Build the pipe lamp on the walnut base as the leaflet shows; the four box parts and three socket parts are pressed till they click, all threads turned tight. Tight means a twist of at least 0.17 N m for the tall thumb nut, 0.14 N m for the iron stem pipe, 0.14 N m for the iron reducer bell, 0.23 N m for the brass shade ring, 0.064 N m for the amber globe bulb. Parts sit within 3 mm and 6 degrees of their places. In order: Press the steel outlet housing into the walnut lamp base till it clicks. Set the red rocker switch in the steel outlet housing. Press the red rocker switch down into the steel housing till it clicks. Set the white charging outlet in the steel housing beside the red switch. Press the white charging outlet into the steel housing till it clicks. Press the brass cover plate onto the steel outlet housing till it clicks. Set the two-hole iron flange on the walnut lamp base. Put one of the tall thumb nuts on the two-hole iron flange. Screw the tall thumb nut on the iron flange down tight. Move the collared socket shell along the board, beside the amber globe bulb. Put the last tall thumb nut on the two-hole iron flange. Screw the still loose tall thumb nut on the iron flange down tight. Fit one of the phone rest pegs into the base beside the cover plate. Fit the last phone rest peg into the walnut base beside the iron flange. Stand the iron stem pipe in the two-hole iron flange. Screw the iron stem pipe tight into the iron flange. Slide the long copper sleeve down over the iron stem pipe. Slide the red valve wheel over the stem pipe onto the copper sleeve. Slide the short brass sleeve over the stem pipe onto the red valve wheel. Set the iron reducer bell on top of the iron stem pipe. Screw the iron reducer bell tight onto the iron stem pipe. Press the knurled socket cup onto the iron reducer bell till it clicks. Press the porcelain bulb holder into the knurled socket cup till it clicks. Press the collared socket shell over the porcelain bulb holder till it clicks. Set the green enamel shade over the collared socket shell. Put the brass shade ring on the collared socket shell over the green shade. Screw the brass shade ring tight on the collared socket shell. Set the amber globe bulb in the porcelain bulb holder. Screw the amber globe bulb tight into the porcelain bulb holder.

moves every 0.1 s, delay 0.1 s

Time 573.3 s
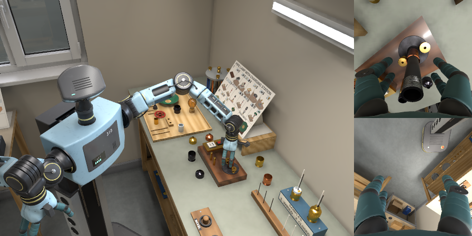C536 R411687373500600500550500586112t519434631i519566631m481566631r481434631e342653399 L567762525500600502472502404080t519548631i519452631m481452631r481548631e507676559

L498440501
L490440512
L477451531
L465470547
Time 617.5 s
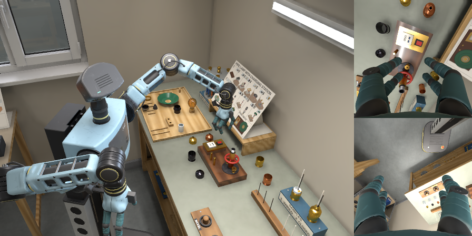C536 R462687380500600500520500598112t519434631i519566631m481566631r481434631e388653382 L562739552500600500579500561044t519530631i519470631m481471631r481529631e492662578

L478505525500501500500
L471508534
L463512544500502500500
L457515551
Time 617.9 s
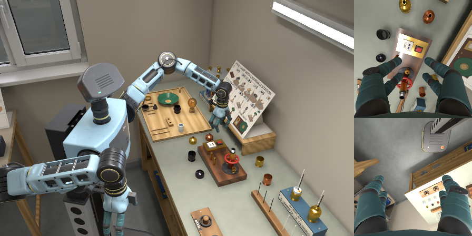C536 R462687380500600500519500598112t519434631i519566631m481566631r481434631e388653382 L556740559500600500579500561044t519530631i519470631m481471631r481529631e488662584

L451517557500502500500
L448518561500502501500
L446519561500503501500e442525538
L445520560501504501500e446504521
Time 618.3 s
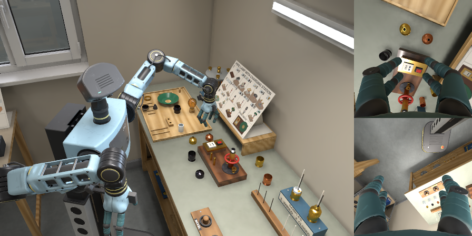C536 R462687380500600500519500598112t519434631i519566631m481566631r481434631e388653382 L542745577501600500580499560044t519530631i519470631m481471631r481529631e471668600

L445520560501504501500
L444519563
L444518565501502501500
L444517567501502501500
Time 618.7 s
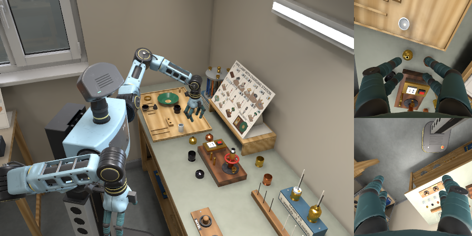C536 R462687380500600500520500598112t519434631i519566631m481566631r481434631e388653382 L522753599501600499583500556044t519530631i519470631m481471631r481529631e451665605

L444517567501503501500
L444517567
L444517567501503501500
L444517566
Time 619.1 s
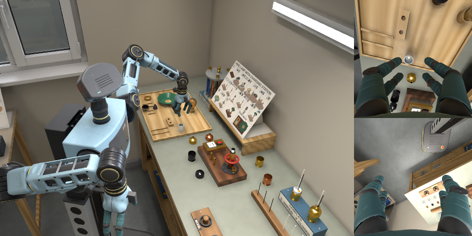C536 R462687380500600500519500598112t519434631i519566631m481566631r481434631e388653382 L507759618500600499585500553044t519530631i519470631m481471631r481529631e444663604

L445517566502503500500
L445517565
L448516563502502500500
L451515559502502501500
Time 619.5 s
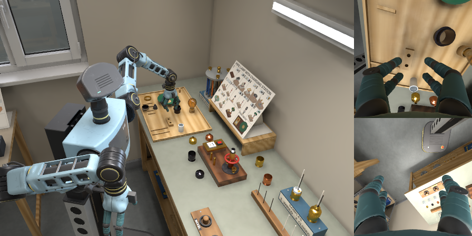C536 R462687380500600500519500598112t519434631i519566631m481566631r481434631e388653382 L487766642501600499586500550044t519530631i519470631m481471631r481529631e436667606

L456513552
L461511546
L467508539501501501500
L473507532501501500500
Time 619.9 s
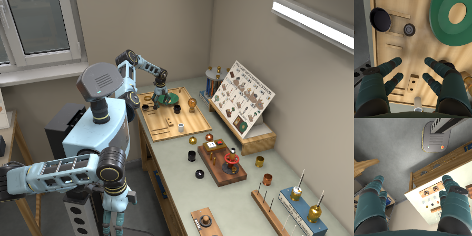C536 R462687380500600500519500598112t519434631i519566631m481566631r481434631e388653382 L474770657500600499587500549044t519530631i519470631m481471631r481529631e435672607

L480508523
L488509514
L494508506
L498504502
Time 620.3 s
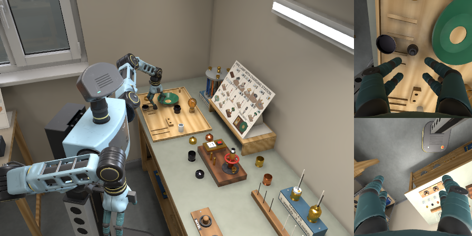C536 R461687380500600500519500598112t519434631i519566631m481566631r481434631e388653382 L467774666500600499588500548044t519530631i519470631m481471631r481529631e436678609

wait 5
L500499499
hold
hold
L500506499t500498500i500503500m500503500r500497500
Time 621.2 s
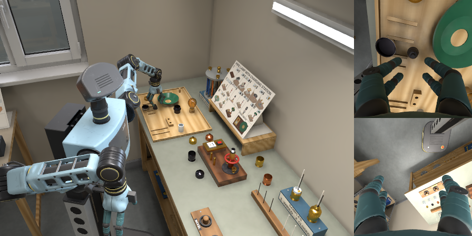C536 R462687380500600500519500598112t519434631i519566631m481566631r481434631e388653382 L467775666500600500588500548044t519530631i519470631m481471631r481529631e436678609

L499514499t500493498i500511498m500510498r500490498
L499522499t500497500i500504500m500504500r500496500
L499525499t500492498i500512497m500512497r500488497
L500523499501500501500t500502501i500496501m500496501r500504501
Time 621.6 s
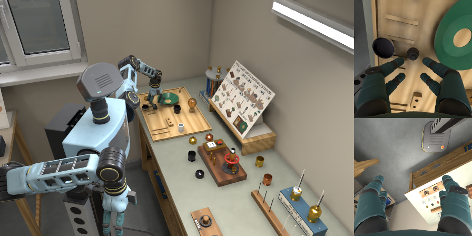C536 R462687380500600500519500598112t519434631i519566631m481566631r481434631e388653382 L466778666500600500588500548033t519525630i519476630m481477630r481523630e437680610

L500519500
L500513499
L499508500r500504501
L500504499
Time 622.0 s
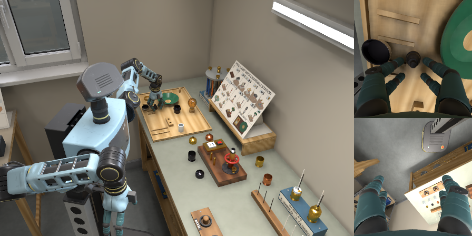C536 R462687380500600500519500598112t519434631i519566631m481566631r481434631e388653382 L466785666499600500588500548037t519527631i519474631m481474631r481525631e440684611

hold
hold
hold
Le495502500
Le490505500
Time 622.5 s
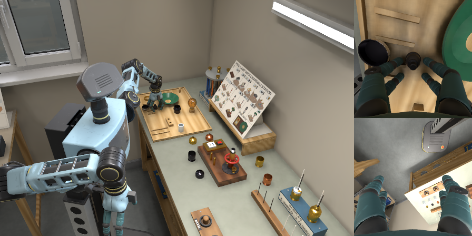C536 R462687380500600500519500598112t519434631i519566631m481566631r481434631e388653382 L466787666499600500588500548038t519527631i519473631m481473631r481527631e441685611

Le483510500
L499499499e479513499
R499500499 Le478517499
Le480518499
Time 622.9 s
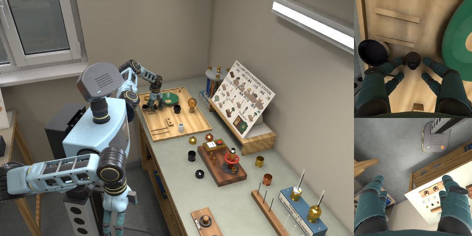C536 R462687380500600500519500598112t519434631i519566631m481566631r481434631e388653382 L466787666499600500588500548038t519527631i519473631m481473631r481527631e436688611

Le480520498
Re500499500 Le481523497
Le482526496
Lt500489500i500510500m500510500r500490500e486523496
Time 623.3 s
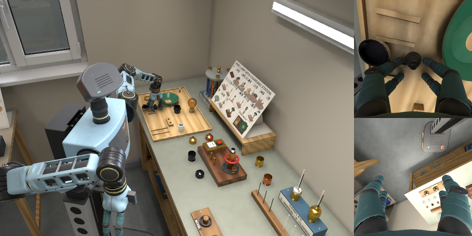C536 R461687380500600500519500598112t519434631i519566631m481566631r481434631e388653382 L466786666499600500588500548038t519527631i519473631m481473631r481527631e428696610

Lt500497499i500505499m500505499r500494499
Lt500497500i500503500m500502500r500497500
Lm500504500r500495500
Lt500501500
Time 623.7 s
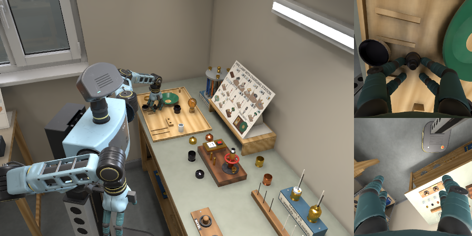C536 R461687380500600500519500598112t519434631i519566631m481566631r481434631e388653382 L466787666499600500588500548030t519523631i519477631m481478631r481521631e426700609

hold
Lt500497499i500504499r500497499
Lt500490497i500514496m500511496r500489495
Lt500485495i500522492m500519492r500481491
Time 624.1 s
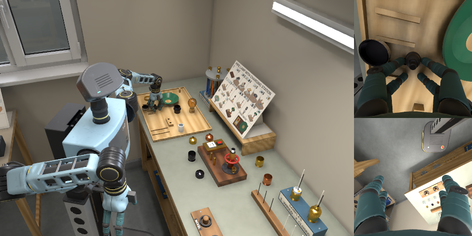C536 R461687380500600500519500598112t519434631i519566631m481566631r481434631e388653382 L466787666499600500588500548029t519522631i519478631m481482631r481517631e426700609

Lt500484494i500524490m500520490r500480490
Lt500484495i500524490m500515493r500485493
Li500524490m500510495r500490495
L500495499
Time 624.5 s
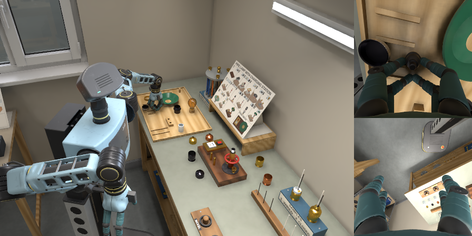C536 R461687380500600500519500598112t519434631i519566631m481566631r481434631e388653382 L466787666499600500588500548024t519520630i519479630m481494626r481505626e426700609

L500487499
L501477497
L504467494500498500500
L513463483500494499500e485485497
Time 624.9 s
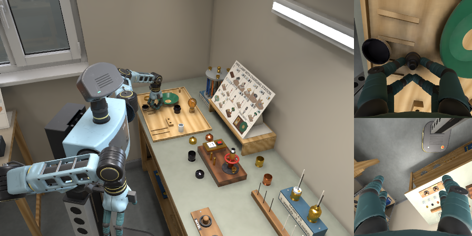C536 R462687380500600500519500598112t519434631i519566631m481566631r481434631e388653382 L466783666499600500588500548024t519520630i519479630m481493626r481505626e425698609

L525466467500490500500e486485495
L538471452500487500500
L546476442500485500500
L551479436499483500500
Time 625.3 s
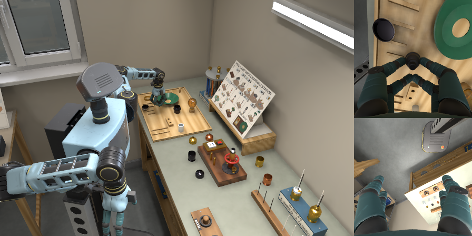C536 R461687380500600500519500598112t519434631i519566631m481566631r481434631e388653382 L473772658500600501583500556024t519520630i519479630m481493626r481505626e420693608

L553482433499481499500e510494503
L553483433499480499500e516499505
L553483432499480499500e521500506
L553483433499479500500e530502508
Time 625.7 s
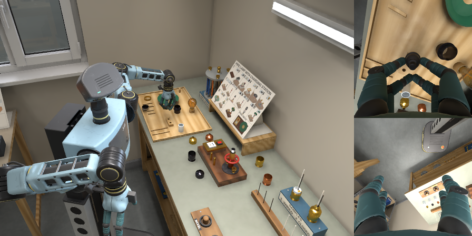C536 R462687380500600500519500598112t519434631i519566631m481566631r481434631e388653382 L490766637500600501570499572024t519520630i519479630m481493626r481505626e422690608

L553483432499479500500e537505508
L553483433499478500500
L553483433499478499500
L552482433500478499500
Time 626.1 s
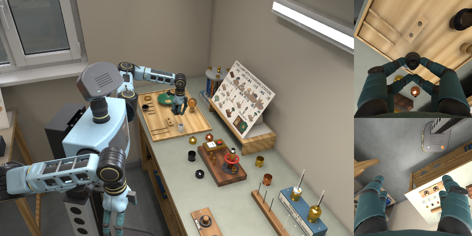C536 R462687380500600500519500598112t519434631i519566631m481566631r481434631e388653382 L508760615499600501551500586024t519520630i519479630m481493626r481505626e433691611

L552482433500478499500
L552482433500478500500
L552483434499478500500
L552483433499478499500
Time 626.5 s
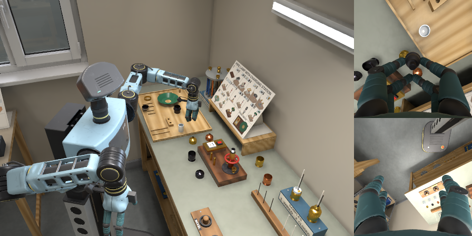C536 R462687380500600500519500598112t519434631i519566631m481566631r481434631e388653382 L528754590499600501524499597024t519520630i519479630m481493626r481505626e458693610

L551483434499478499500
L551482434500479499500
L551482434500479499500e566502462
L551482434500480499500e563497456
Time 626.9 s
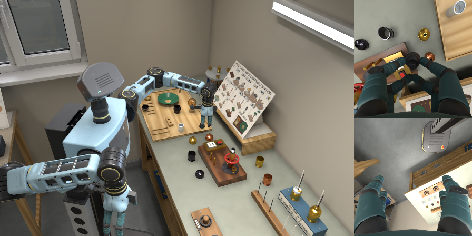C536 R462687380500600500519500598112t519434631i519566631m481566631r481434631e388653382 L545748569499600501500499600024t519520630i519479630m481493626r481505626e480696601

L551482434500480499500
L549482436500481499500
L546484440500483499500
L542486445500485499500
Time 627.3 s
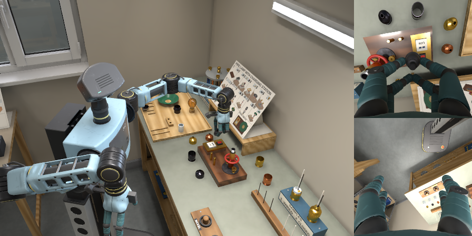C536 R462687380500600500519500598112t519434631i519566631m481566631r481434631e388653382 L563743547498600501477499597024t519520630i519479630m481493626r481505626e499694582

L537489452500487498500
L532492459500490498500
L526496468500492498500
L519501478500494499500
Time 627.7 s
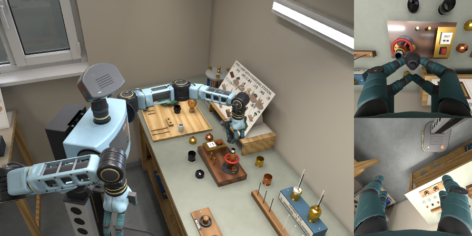C536 R462687380500600500519500598112t519434631i519566631m481566631r481434631e388653382 L575740530499600500464499593024t519520630i519479630m481493626r481505626e509692564

L511507488
L504510496
L500508501
hold
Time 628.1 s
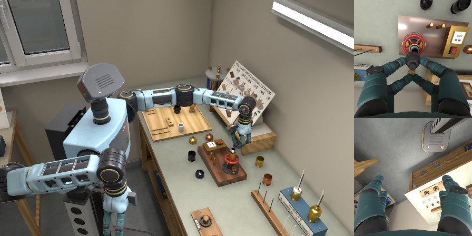C536 R462687379500600500519500598112t519434631i519566631m481566631r481434631e388653382 L579741526499600501460499592024t519520630i519479630m481493626r481505626e510692558

L499501502500500499500
hold
hold
hold
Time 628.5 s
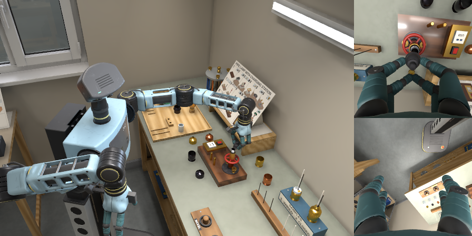C536 R462687380500600500519500598112t519434631i519566631m481566631r481434631e388653382 L579742526500600501460499592024t519520630i519479630m481493626r481505626e510693558

hold
L498499502
L498499503
hold
hold
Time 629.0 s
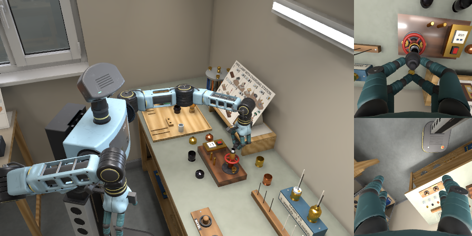C536 R462687380500600500519500598112t519434631i519566631m481566631r481434631e388653382 L579742526500600501460499592024t519520630i519479630m481493626r481505626e510693559

hold
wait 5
L493500500498500493500
L486501499497500486500
L483502500496500483500
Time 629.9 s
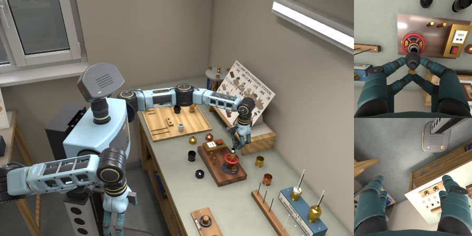C536 R462687380500600500519500598112t519434631i519566631m481566631r481434631e388653382 L579743526501600500460500592024t519520630i519479630m481493626r481505626e510693560

L484502500496500485500
L489502500497500491500
hold
L498501500499500499500
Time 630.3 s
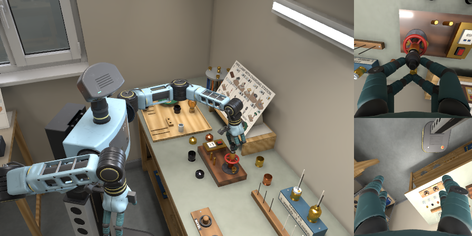C536 R461687380500600500519500598112t519434631i519566631m481566631r481434631e388653382 L574744526519598497461511591024t519520630i519479630m481493626r481505626e504695575

hold
hold
hold
hold
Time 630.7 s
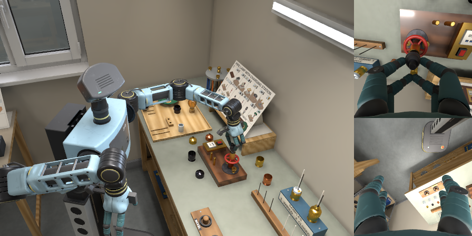C536 R462687380500600500519500598112t519434631i519566631m481566631r481434631e388653382 L575744526520598496461511591024t519520630i519479630m481493626r481505626e504695576

hold
L499501500
L499503500
L500504500
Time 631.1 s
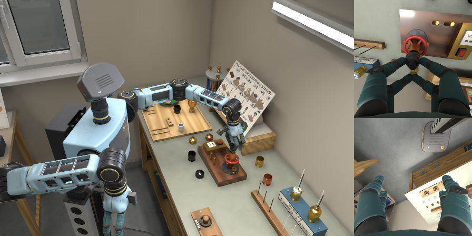C536 R462687380500600500519500598112t519434631i519566631m481566631r481434631e388653382 L574744526519598496461512591024t519520630i519479630m481493626r481505626e504695576

L502503500
L503502500
L503502500500500503500
L503502500501500506500
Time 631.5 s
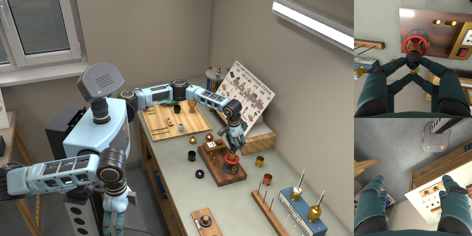C536 R461687380500600500519500598112t519434631i519566631m481566631r481434631e388653382 L575745526519598496461511591024t519520630i519479630m481493626r481505626e504696574

L503503500501500511500
L503504500502500513500
L501503500502500514500
L500502499502500511500
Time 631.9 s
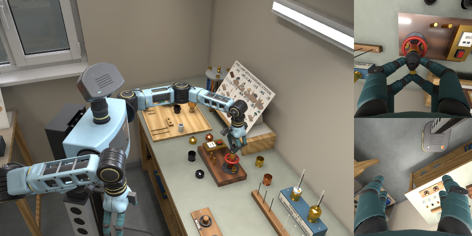C536 R462687380500600500519500598112t519434631i519566631m481566631r481434631e388653382 L576746526507600497460505591024t519520630i519479631m481493626r481505626e507696569

L499503500
L499503500
hold
hold
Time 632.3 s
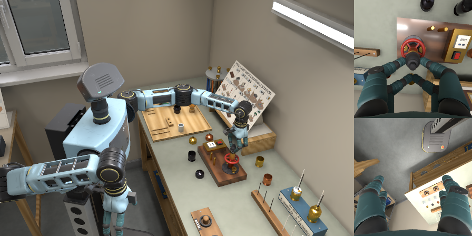C536 R462687380500600500519500598112t519434631i519566631m481566631r481434631e388653382 L576747526499600499460501592024t519520630i519479630m481493626r481505626e509695563

hold
L500502498500514500500
L500502496500529500500
L500502492500548500500
L499502490500560499500t499486495i501523490m500509496r500491496
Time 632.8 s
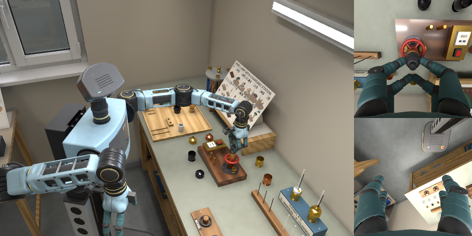C536 R462687380500600500519500598112t519434631i519566631m481566631r481434631e388653382 L576747525499600499471501596024t519520630i519480630m481493626r481505626e509695562

L498502489500568499500
L495502489500572499500i501523491
L493502490500573500500
L491502491500573500500
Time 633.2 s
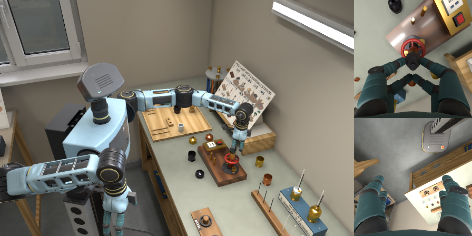C536 R462687380500600500519500598112t519434631i519566631m481566631r481434631e388653382 L576747521499600500550501586024t518520630i519480630m481493627r481505626e510695559

L490502493500573500500
L489502495500572500500
L488502497499572500500
L487502500499572500500
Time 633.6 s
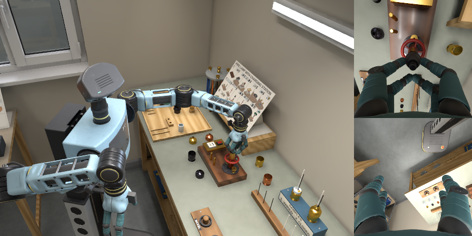C536 R462687380500600500519500598112t519434631i519566631m481566631r481434631e388653382 L573747519499600501598501522024t518520630i519480630m481493627r481505626e509695561

L487502502499573500500
L488502505500573500500
L489502507500573500500
L491502509500573501500
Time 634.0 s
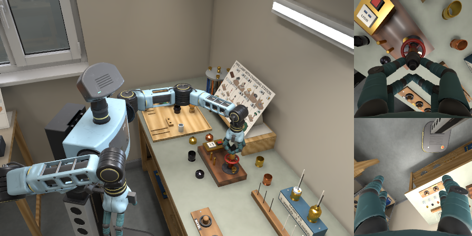C536 R462687380500600500519500598112t519434631i519566631m481566631r481434631e388653382 L569747520500600502583501444024t518520630i519480630m481493627r481505626e508695566

L492502510500573501500
L495502511500573501500e495498512
L497502512499573500500e496497512
L499502512499573501500
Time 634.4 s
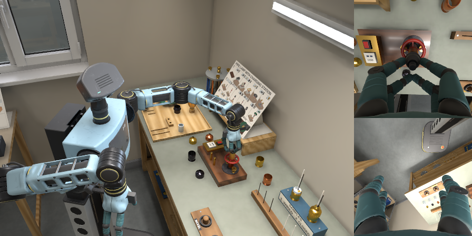C536 R462687380500600500519500598112t519434631i519566631m481566631r481434631e388653382 L567747523501600502515501401024t518520630i519480630m481493627r481505626e506695570

L502502512500573501500
L504502511500573500500
L506502509500573500500
L508502508500573500500
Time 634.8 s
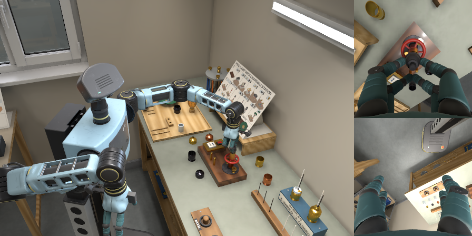C536 R462687380500600500519500598112t519434631i519566631m481566631r481434631e388653382 L568747527502600500437501422024t518519630i519479630m481493627r481505626e505695572

L509502506500573501500
L510502504500571500500
L508502502500561500500
L507502500500548500500
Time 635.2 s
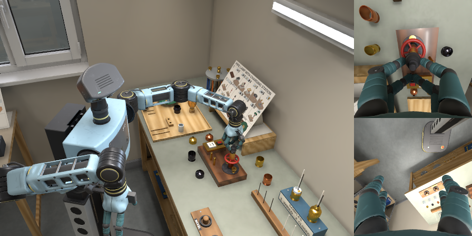C536 R462687380500600500519500598112t519434631i519566631m481566631r481434631e388653382 L571747528501600499401501483024t518520630i519480630m481493627r481505626e506695571

L503502500500529500500
L501502500501515500500
hold
hold
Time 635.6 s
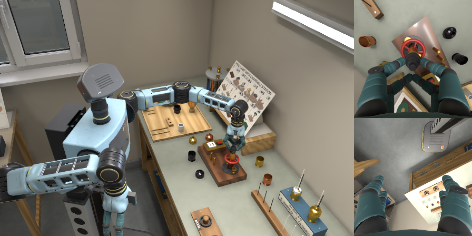C536 R462687380500600500519500598112t519434631i519566631m481566631r481434631e388653382 L573747528501600498403501525024t518520630i519480630m481493627r481505626e507695569

hold
L498502501500497500500t500490497i500518494m500507497r500494497
L497502501500491500500t500497499i500506498m500502499r500498499
L495502501500478500500t500501500i500499500m500499500r500501500
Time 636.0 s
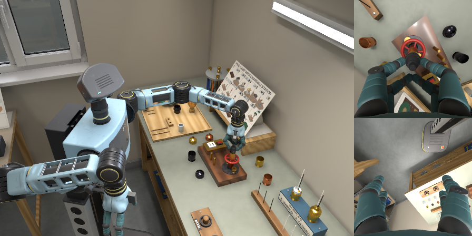C536 R462687380500600500519500598112t519434631i519566631m481566631r481434631e388653382 L573747528501600499403501526024t518520630i519479630m481493627r481505626e507695569

L493502501500464500500t500503500i500497500m500497500r500503500
L491501500500449501500
L489500498500437501500m500498500
L488499496500430501500
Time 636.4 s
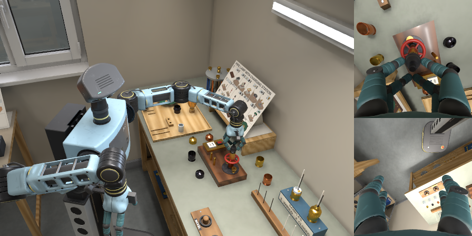C536 R462687380500600500519500598112t519434631i519566631m481566631r481434631e388653382 L571748528501600499400501492030t518523630i519476631m481491627r481507626e506695570

L489500494500428501500m500496501r500504501e499497503
L491500492500427501500i500501500m500491502r500511503
L493499491500427500500m500491502r500511503
L495499490500426500500m500493502
